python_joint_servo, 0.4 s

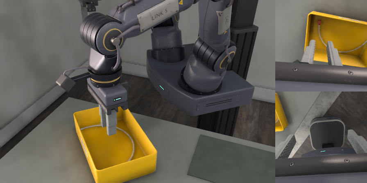R joints -47 39 -10 63 -9 91 39, 440 43 268, 0 0 -100, 0 -100 0, 110. L joints 20 27 0 71 -19 77 -8, 485 433 159, 0 0 -100, 15 -99 0, 24. Torso joints 412. Camera 600 947 581, -29 -79 -53, -94 34 0
right.servo_j([-0.815, 0.682, -0.172, 1.104, -0.165, 1.589, 0.685])
right.gripper.move(0.110)
left.servo_j([0.352, 0.463, -0.003, 1.238, -0.332, 1.335, -0.138])
left.gripper.move(0.024)
torso.move(0.412)

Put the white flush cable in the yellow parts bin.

right.servo_j([-0.814, 0.684, -0.172, 1.103, -0.165, 1.590, 0.685])
left.servo_j([0.325, 0.363, 0.000, 1.310, -0.334, 1.375, -0.119])
